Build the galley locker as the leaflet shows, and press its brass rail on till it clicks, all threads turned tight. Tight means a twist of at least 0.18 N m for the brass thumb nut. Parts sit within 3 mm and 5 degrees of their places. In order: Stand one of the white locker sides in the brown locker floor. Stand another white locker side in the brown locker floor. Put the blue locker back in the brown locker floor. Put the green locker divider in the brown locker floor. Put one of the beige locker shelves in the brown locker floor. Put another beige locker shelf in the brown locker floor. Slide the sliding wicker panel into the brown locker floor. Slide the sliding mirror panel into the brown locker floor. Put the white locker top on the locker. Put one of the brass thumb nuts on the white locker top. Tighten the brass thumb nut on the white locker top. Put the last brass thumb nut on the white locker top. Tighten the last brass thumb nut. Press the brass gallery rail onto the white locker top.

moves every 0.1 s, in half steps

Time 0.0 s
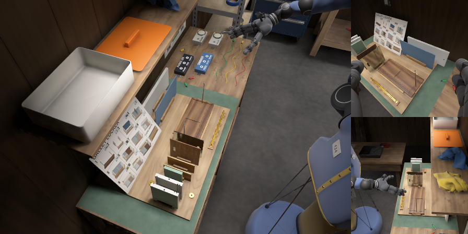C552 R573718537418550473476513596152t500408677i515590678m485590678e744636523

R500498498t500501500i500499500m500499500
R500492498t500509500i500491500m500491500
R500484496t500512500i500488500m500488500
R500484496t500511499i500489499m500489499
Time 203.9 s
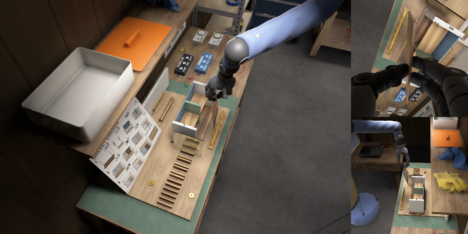C552 R539736462496596527400495502000t500489676i515509678m485510677e640618468

R517528565502536500500
R510548571502534500500
R502566572502528500500e483548511
R494578570502522500500e476552509
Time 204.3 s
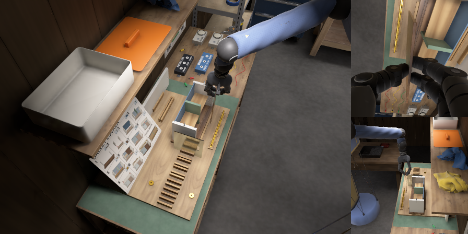C552 R541748478503596528403495525000t500490676i515509678m485510677e639626471

R489582564502516502500e474558509
R487586559502512502500e472562507
R487588555502510502500e474574509
R485584551502508502500e474580509
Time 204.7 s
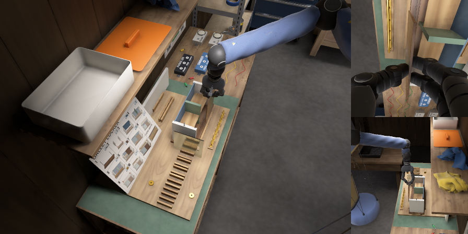C552 R538766491505596528406495534000t500490676i515510678m485510677e633638472

R484576541502506502500e472568503
R482566531e472552497
R483548517502500502500e476540495
R488532507e480534495
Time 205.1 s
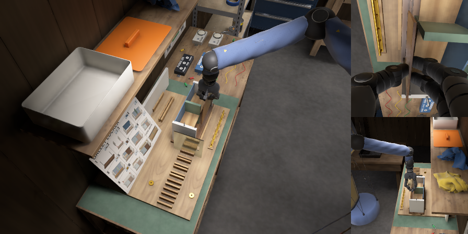C552 R535780498506596528407495537000t500490676i515510678m485510677e628648472

R494514500e486518495
hold
hold
hold
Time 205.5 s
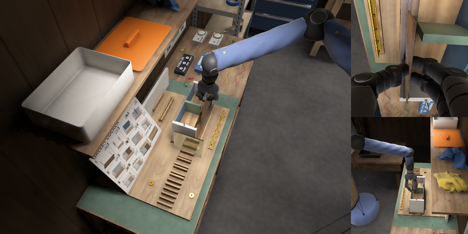C552 R534781498505596528407494536000t500490676i515510678m485510677e627649472

R500496498
hold
hold
hold
R500500498
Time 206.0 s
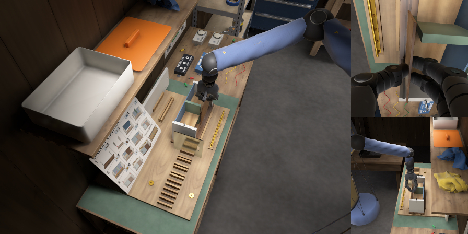C552 R534781498505596528407494536000t500490676i515510678m485510677e627649472

R498506502
R498508502500502500500
R498504502
hold
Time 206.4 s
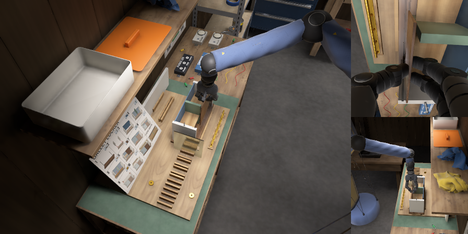C552 R533783499506596528407495537000t500490676i515510678m485510677e626651471

hold
R502496496
hold
hold
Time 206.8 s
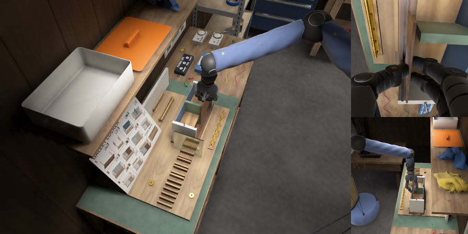C552 R533784499505596528407494537000t500490676i515510678m485510677e626651471

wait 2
Rt500524487m500480490
R502498496
R502500498
R502500498
R500500496
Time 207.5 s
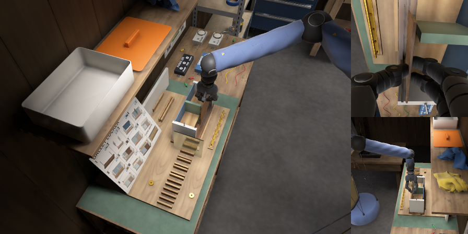C552 R534784499505596528407494537000t500489676i515509678m485510677e626651471

hold
R500500496
R502500498
R502500498
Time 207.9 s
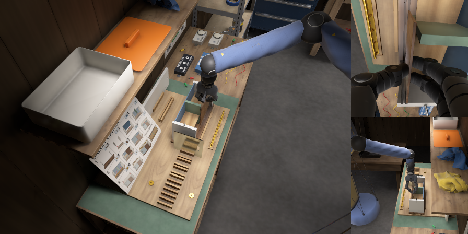C552 R533785499505596528407495537000t500489676i515509678m485510677e626652471

R504498500
R504498500
R504498502
R502496502
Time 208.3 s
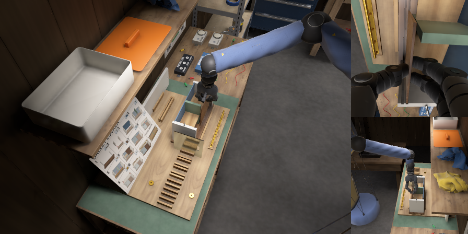C552 R534785500505596528407494537000t500489676i515509678m485510677e626652472

R502496502498500500500
R504496500
R504496500
R504496500
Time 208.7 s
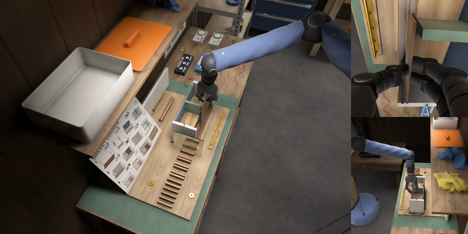C552 R534786501506596527407495537000t500489676i515509678m485510677e627653472

R502496500500500502500
R502496500498500502500
R504496500
R504498500
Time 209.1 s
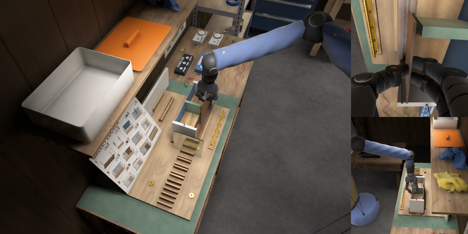C552 R534786502505596526407495537000t500489676i515509678m485510677e628653473

hold
R500498498
hold
hold
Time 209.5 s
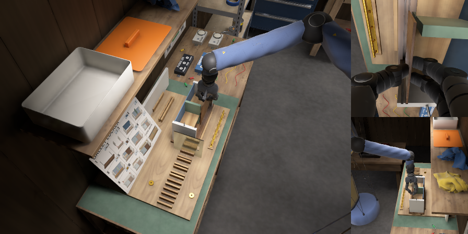C552 R534786502505596526407495537000t500489676i515509678m485510677e628653473

hold
Rt500513494i500489495m500490495
Rt500501500i500499500m500499500
Rt500499500i500501500m500501500
Rt500497500i500502500m500502500
Rt500497499i500503499m500503499
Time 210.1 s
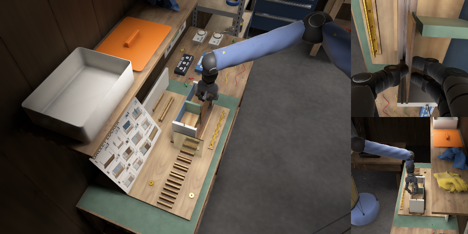C552 R535786502505596526407495537003t500486676i515512678m485512678e628653473

Rt500495500i500506500m500506500
Rt500495500
hold
hold
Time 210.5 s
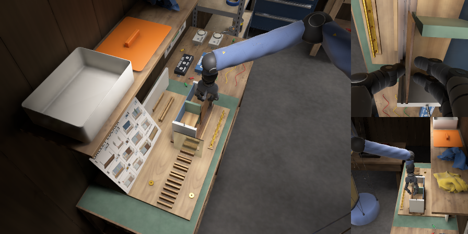C552 R534786502505596526407495537014t500481676i515517678m485518678e628653473

Rt500499501i500501500
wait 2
R502474494500496500500
R503448488502494500500
R503426482502490500500e510462499
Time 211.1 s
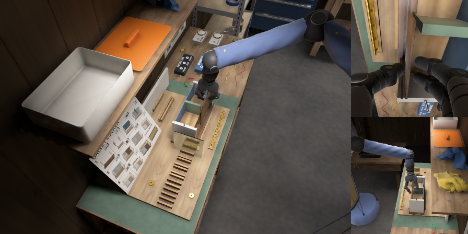C552 R535781501504596527406494535015t500480677i515518678m485518678e629650473

R503422476502486500500e514456499
R502436466502480500500e512462499
R500458458504476500500
R499478446506470500500
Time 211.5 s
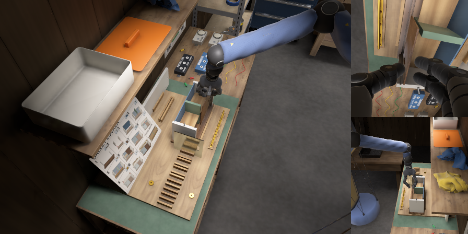C552 R535769495500596529403493521015t500480677i515518678m485518678e634641473

R497488438506466500500e516506509
R497494434506462500500e521520515
R497496434506462502500
R497494434506462502500
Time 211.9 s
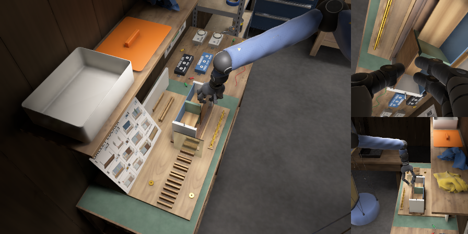C552 R533768483491594532400492495015t500480677i515518678m485518678e638642476

R497492432506462502500
R497492432506462500500
R497494432504462500500e515524513
R497496434504462502500e519528515
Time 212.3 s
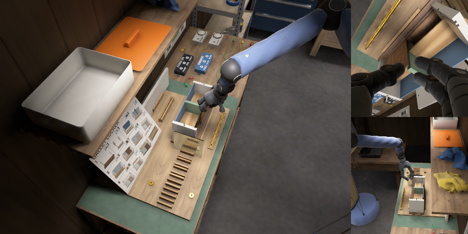C552 R532767469481593532406492467015t500480677i515518678m485518678e640642476

R499496438506462502500
R499494436506462502500
R497494432506462500500
R497494432506462500500
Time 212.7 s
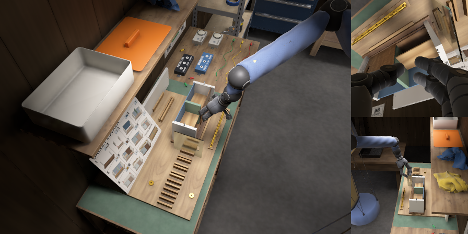C552 R531766456471591530418493442015t500480677i515518678m485518678e642643477

R497494434506462502500e506500502
R497496434504462502500e510500504
R497498436504462502500e508504504
R489510441506462502500
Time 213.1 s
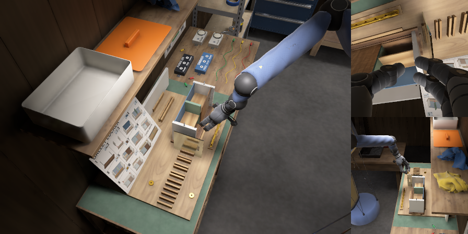C552 R530766443463590524437495422015t500480677i515518678m485518678e642642477

R481528449506464502500
R472544461504468500500
R469554472502474500500e480538499
R475546483502482502500e484534499
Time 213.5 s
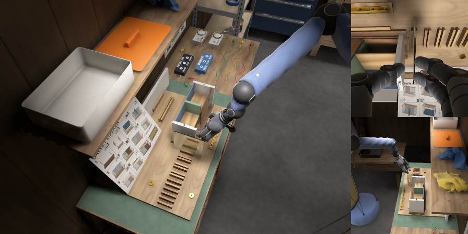C552 R524774434458589518457498410015t500480677i515518678m485518678e637647476

R483534487502488502500e492528502
R492514492500494502500e498516502
Re504512504
hold
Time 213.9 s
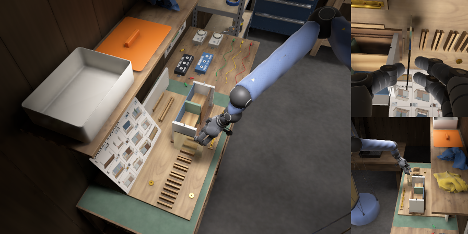C552 R522779433456589516462498407015t500480677i515518678m485518678e635650476

hold
hold
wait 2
R500498498
hold
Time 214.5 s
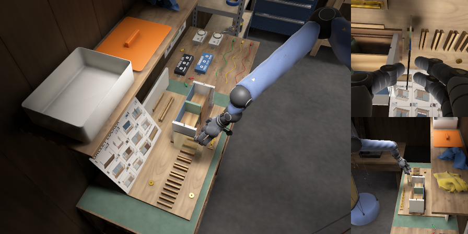C552 R521780433456589516462498407015t500480677i515518678m485518678e636650476

hold
hold
R494510498
R486522499
R480532501500498500500
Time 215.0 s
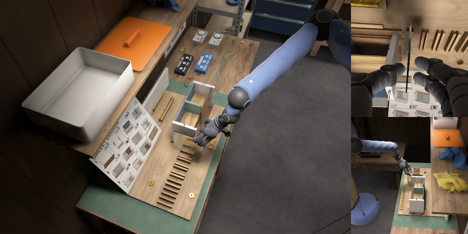C552 R519783433456589516462498407015t500480677i515518678m485518678e634652476

R480534503e484522495
R486530503
R488518501
hold
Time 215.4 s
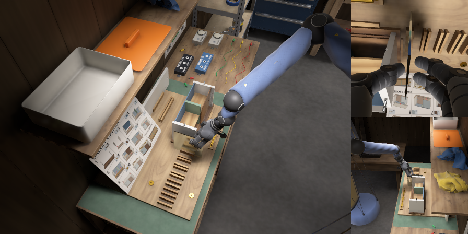C552 R516789435456589516463498407015t500480677i515518678m485518678e631655475

R500500498
hold
hold
R500498496t500505500i500496500m500496500
Rt500506500i500495500m500495500
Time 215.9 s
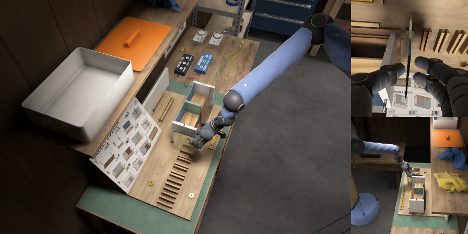C552 R516789435456589516463498407013t500482677i515517678m485517678e631656475

Rt500506500i500495500m500495500
Rt500506500i500495500m500495500
Rt500506500i500495500m500495500
Rt500501500i500494500m500498500
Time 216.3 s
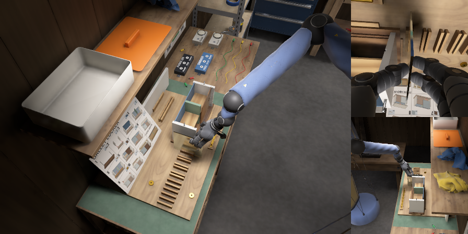C552 R516789435456589516463498407001t500488678i515512679m485512679e631656475

Rt500506497i500495498m500496498
Rt500517491i500488494m500488494
Rt500526485i500482490m500481491
Rt500527484i500480489m500480490
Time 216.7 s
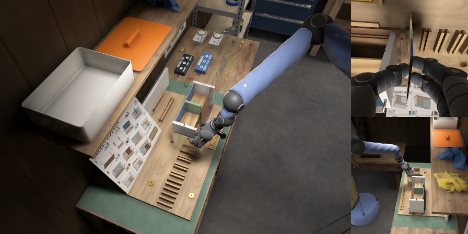C552 R516789435456589516463498407000t500490676i515510678m485510677e631656475

Ri500480490
hold
Rt500526486
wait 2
R512476493
R525454487
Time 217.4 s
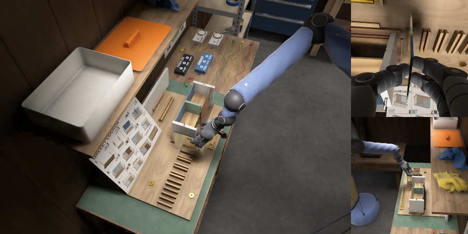C552 R517787434456589515463498407000t500490676i515510678m485510677e631655475

R537440482502504500500
R547440474500508500500e522466505
R566456461500516500500e512472501
R579472452500526500500e500478496
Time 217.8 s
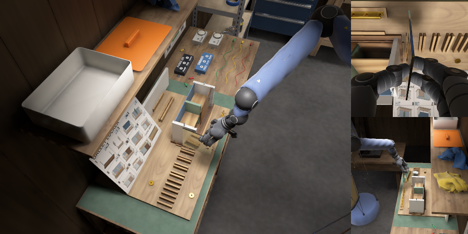C552 R529777428457588519455498411000t500490676i515510678m485510677e636648476

R583482448500532500500e485484489
R578482454500536500500e473480483
R564484471500538500500e463480476
R545488488500540498500
